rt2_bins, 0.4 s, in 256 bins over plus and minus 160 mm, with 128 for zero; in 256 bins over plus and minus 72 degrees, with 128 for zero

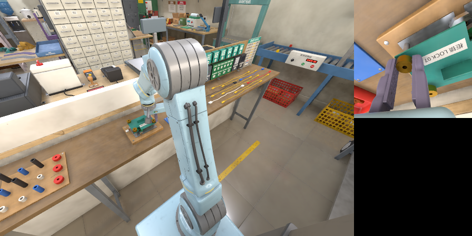R 488 -51 69, 0 0 -100, 31 95 0, 19. Base. Camera 7 136 541, 60 -44 -67, -59 -81 0

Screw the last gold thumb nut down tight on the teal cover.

0 130 127 128 128 128 106 254 128 128 128
